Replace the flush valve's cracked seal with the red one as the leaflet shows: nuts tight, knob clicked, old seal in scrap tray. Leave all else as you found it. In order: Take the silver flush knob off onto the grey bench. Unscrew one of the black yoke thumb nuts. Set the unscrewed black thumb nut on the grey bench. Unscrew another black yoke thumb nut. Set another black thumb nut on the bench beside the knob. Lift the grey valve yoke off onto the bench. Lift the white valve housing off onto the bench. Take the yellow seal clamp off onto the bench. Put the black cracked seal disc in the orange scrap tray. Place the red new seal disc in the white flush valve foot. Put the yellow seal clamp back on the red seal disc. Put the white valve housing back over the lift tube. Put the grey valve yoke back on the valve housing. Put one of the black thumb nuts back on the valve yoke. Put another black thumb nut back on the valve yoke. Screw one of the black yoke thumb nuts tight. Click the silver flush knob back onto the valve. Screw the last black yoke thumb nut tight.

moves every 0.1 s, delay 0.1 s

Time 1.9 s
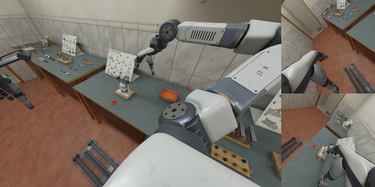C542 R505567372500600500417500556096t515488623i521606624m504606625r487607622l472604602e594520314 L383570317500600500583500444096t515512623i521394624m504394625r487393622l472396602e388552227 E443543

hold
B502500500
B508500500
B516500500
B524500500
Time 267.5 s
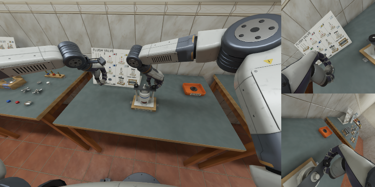C544 R519592358500600500598500520020t515527624i524562625m506564626r490543556l478542551e561521310 L443586364500600500485500401034t515478624i523430625m506429626r490457556l478458551e375531287 E503545

R499500497500533499500t507535485i497482493m499477488r500500501
R499500496499538499500
R498500496499537500500i496486494m499476488r500501499l500501499
R498500496499525500500
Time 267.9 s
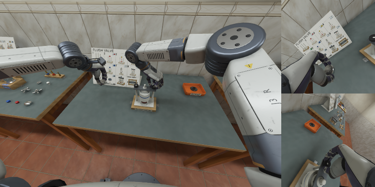C544 R520593359500600500597500476017t514529624i525558624m507564626r490543557l479541552e555525311 L443587364500600500485500401034t515478624i523430625m506429626r490457556l478458551e375531286 E503545

Rt509534485m500475487
hold
hold
Rt505518495i498493498m502488495
Rt499500500i500499500m499500500
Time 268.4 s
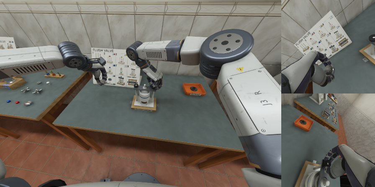C544 R520593359500600500593500462017t512529623i524559624m502563626r490543556l478542551e553528312 L443587364500600500485500401034t515478624i523430625m506429626r490457556l478458551e375531286 E503545

Rt500498500i500502500m499502500
Rt500496500i500504500m498504500
Rt501491500i500510500m500510500r500499502l500499501
Rt502492501i499511500m503509500r500497504l501497503
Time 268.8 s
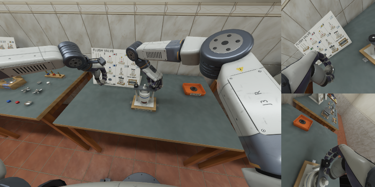C544 R519593358500600500592500462025t512525624i524564625m500566626r490543556l478542551e553528313 L443586364500600500485500401034t515478624i523430625m506429626r490457556l478458551e375531287 E503545

Rt502496501i499510500r500499505l500499504
R500500500t502500500i499504500m504502499r500499503l500499503
Ri500499500m503500499r500500502l500501504
Ri500498500r500500502
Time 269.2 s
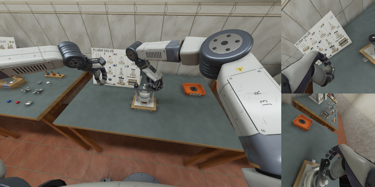C544 R519593358500600500592500462039t514520624i523575625m504574625r490541561l478540555e553528313 L443586364500600500485500401034t515478624i523430625m506429626r490457556l478458551e375531287 E503545

R500493500i500499500r500500502
R500480500m501500500r500500502l500500501
R505473499501499500500t500487500i500513500m501513500r500500502
R513475497501496500500t500486500i500514500l500499501e510476491 Lt501492499
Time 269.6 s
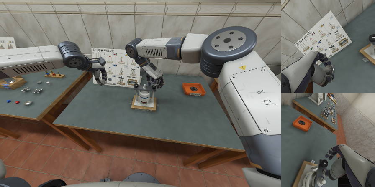C544 R519587358500600500592500462039t515520624i523573625m506574625r490541563l478541558e553527312 L443586364500600500485500401034t515478624i523430625m506429626r490457556l478458551e375531287 E503545

R521484495500493500500m500511500r500500502e517475489
R526492494499491500500m500504500e524480490
R529499493499488500500r500499501l501499501 L507499500
R531502494500484500500 L518498500500499500500
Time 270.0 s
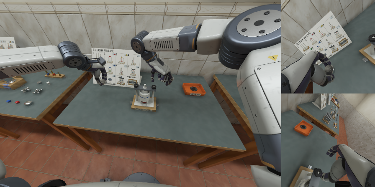C544 R528582356500600500596500472065t515507624i524587625m506587625r490541565l478540559e559518309 L443586364500600500486500401034t515478624i523430625m506429626r490457556l478458551e375531287 E503545

R536504493500481500500 L532497498500498500500
R543506491500480500500 L542495498500497500500
R550507489500480500500e553493479 L549495497500496501500
R553508488500481500500e554495475 L551495498500496501500
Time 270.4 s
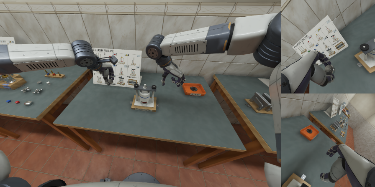C544 R544584352500600500600500499066t515506624i524587625m506587625r490540566l479539559e577514303 L457585364500600500489500401034t515478624i523430625m506429626r490457556l478458551e382527293 E503545

R554508487500480500500 L552495497500496500500
R554509487500480500500 L551495497500496499500e542484524
R549508489500482500500e552512468 L551494497500496500500e544485522
R540506491500486500500 L551494498500496500500e546487520
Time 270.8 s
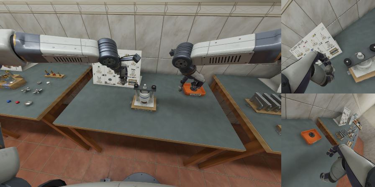C544 R566587347500600500596500527066t515506624i523587625m506587625r490540566l479539559e600514291 L478583362500600500495500400034t515478624i523430625m506429626r490457556l478458551e398521304 E503545

R526504494500491500500 L550497498500496500500e547491518
R511502498500496499500 L550498498500495500500e549493516
R502500500 L543502498500496500500e544496513
L533506498
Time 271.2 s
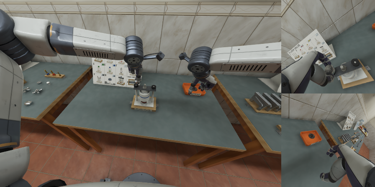C544 R575589345500600500593500538066t515506624i524587625m506587625r490540566l479539559e612517282 L499581361499600500501500400034t515478624i523430625m506429626r490457556l478458551e418516312 E503545

R500500500500500500500 L520507499501499499500
L509504499
L501501500
hold
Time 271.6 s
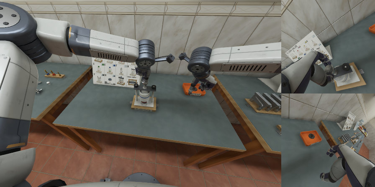C544 R575589345500600500592500538066t515506624i524587625m506587625r490540566l479539559e612517282 L506584360500600500503500400034t515478624i523430625m506429626r490457556l478458551e427517314 E503545

hold
L500505500t501489498i499505499m500506498r500501501
L500510500500501500500t501481496i499509498m500510497l501501501
L500512500500508500500t502474493i499513497m500513496
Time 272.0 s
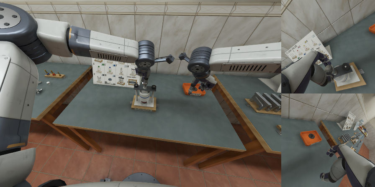C544 R575589345500600500593500538066t515506624i524587625m506587625r490540566l479539559e612517282 L506585360500600500503500400033t515478624i523430625m506429625r490457557l478458551e427517315 E503545

L500509500500515500500m500513495r500499500l500500499
L499508500500518500500t502474492i498514496m500515495r500499499
L499510500500519501500t502470490i498515495m499516494
L498512500499516501500t503467488i498517495m499518493e488507500
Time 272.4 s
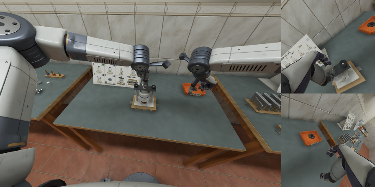C544 R575589345500600500593500538066t515506624i524587625m506587625r490540566l479539559e612518283 L506588361500600501482501402032t516477624i524431625m507429625r490457556l478458551e423520316 E503545

L498513501499511500500t503464486i497518494m499519492
L498514500499506500500m500519493
L498516500
Lt500465487i498518495m500518494
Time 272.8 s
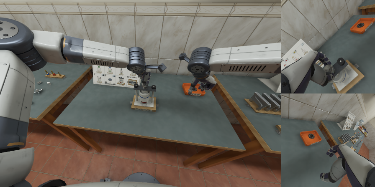C544 R575589345500600500593500538066t515506624i524587625m506587625r490540566l479539559e612518283 L507590361501600501468501405030t518476624i523432625m506430624r490457556l478458551e420523316 E503545

L497513501
hold
hold
L497504501
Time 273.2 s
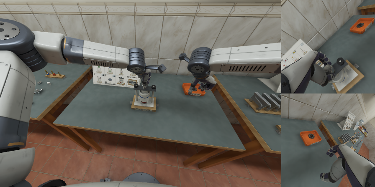C544 R575589345500600500593500538066t515506624i524587625m506587625r490540566l479539559e612518283 L507590361501600501468501405029t519476624i524433625m506430624r490457556l478458551e419523316 E503545

L497497501
L497497501
hold
hold
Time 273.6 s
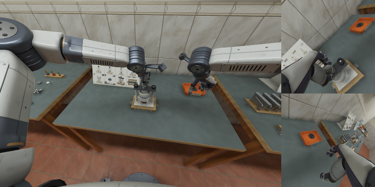C544 R575589345500600500593500538066t515506624i524587625m506587625r490540566l479539559e611517282 L507589360500600500468500405030t519476624i524433625m506430625r490457556l478458551e419522315 E503545

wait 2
Lt500482495i499509498m500510497
Lt500499500i500500501m500501500
Lt500502500i500498500m500498500
Lt499504500i499496500m500496500
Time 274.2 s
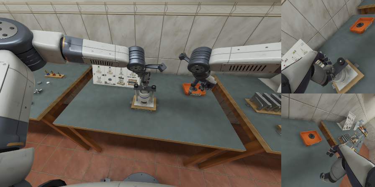C544 R575589345500600500593500538066t515506624i524587625m506587625r490540566l479539559e611517282 L506589360500600500468500405033t520478625i525431626m506429626r490457556l478458551e419523315 E503545

Lt498510499i499490499m500490499r500501502l500501501
Lt496512499i499487499m500488499r500500504l501503503
Lt497508500i500491499m500494500r500501504l501502505
Lt498502500i500497500
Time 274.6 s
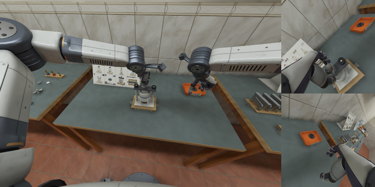C544 R575589345500600500593500538066t515506624i524587625m506587625r490540566l479539559e612518282 L506589360500600500468500405054t517488624i524419625m506418625r490457559l478461553e419522315 E503545

Lr500503504l500500502
Lt499499500r500502504l500500502
Lr500501505
Lr500500502l501500502
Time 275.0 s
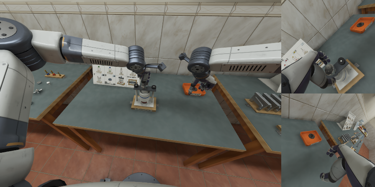C544 R575589345500600500593500538066t515506624i524587625m506587625r490540566l479539559e612518282 L506589360500600500468500405055t516488624i524418625m506418625r490460564l478461557e419522315 E503545

L500494500t500499500r500500502
L500483500l500500502
L495477500t500505500i500495500m500495500l500500502
L488480500500499500500e490489491
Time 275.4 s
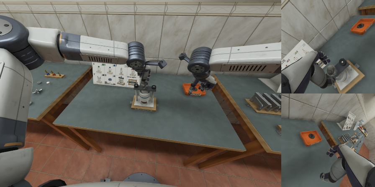C544 R575589345500600500593500538066t515506624i524587625m506587625r490540566l479539559e612517282 L506585360500600500468500405055t515488624i524418625m506418625r490460566l479461559e419521314 E503545

L475487501500498500500
L461495502500497500500
L451502503500496500500
L448506503500495500500e461507482
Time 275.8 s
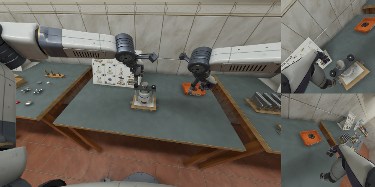C544 R575589345500600500593500538066t515506624i524587625m506587625r490540566l479539559e612517282 L494580361500600500472500404064t515493624i524414625m506414625r490460566l479461560e410519310 E503545

L448508503500495500500e462507480
L449508502500496500500e463510479
L449509502500496501500e464513478
L448510503500496501500e466514477
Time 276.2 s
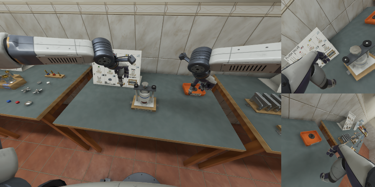C544 R575589345500600500593500538066t515506624i524587625m506587625r490540566l479539559e612517282 L472583362500600500478501402064t515493624i524414625m506414625r490460566l479461560e394523303 E503545

L448510503499496500500e468513475
L448509503499496500500
L454508502500497500500
L464507502500498500500
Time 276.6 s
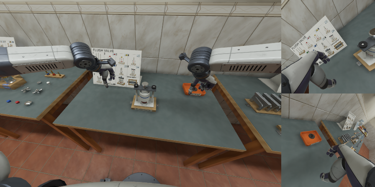C544 R575589345500600500593500538066t515506624i524587625m506587625r490540566l479539559e612518282 L451587364500600500484500401064t515493624i524414625m506414625r490460566l479461560e380529292 E503545

L477505501500498501500
L489502501
hold
L500499500500500500500
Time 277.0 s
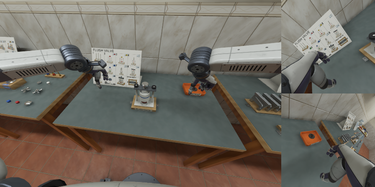C544 R575589345500600500593500538066t515506624i524587625m506587625r490540566l479539559e612518282 L443589364500600500485500401064t515493624i524414625m506414625r490460566l479461560e375533287 E503545

hold
L500500500
hold
hold
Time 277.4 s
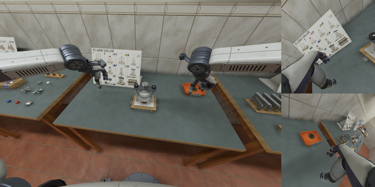C544 R575589345500600500593500538066t515506624i524587625m506587625r490540566l479539559e612517282 L443589364500600500485500401064t515493624i524414625m506414625r490460566l479461560e375533287 E503545

hold
hold
hold
hold
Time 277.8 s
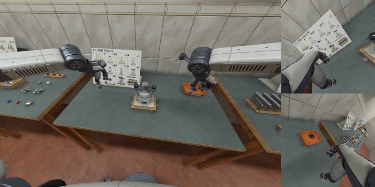C544 R575589345500600500593500538066t515506624i524587625m506587625r490540566l479539559e612517282 L443589364500600500485500401064t515493624i524414625m506414625r490460566l479461560e375533287 E503545

hold
hold
hold
hold
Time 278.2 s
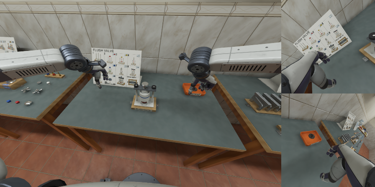C544 R575589345500600500593500538066t515506624i524587625m506587625r490540566l479539559e612517282 L443589364500600500485500401064t515493624i524414625m506414625r490460566l479461560e375533287 E503545

done
